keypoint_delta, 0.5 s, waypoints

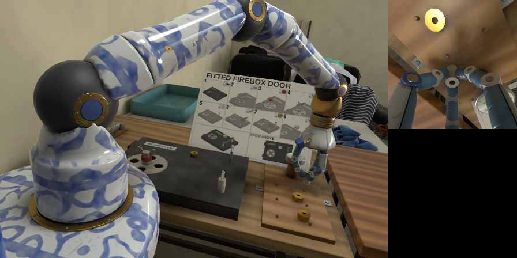R 360 369 689, 1 100 0, -15 0 99, 13, tips 0 -14 146, 12 6 146, -14 8 146. Camera 414, 3 35 93, 100 -9 0

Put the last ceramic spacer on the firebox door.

R481415508498499513500499486t500510495i487493492m513492493
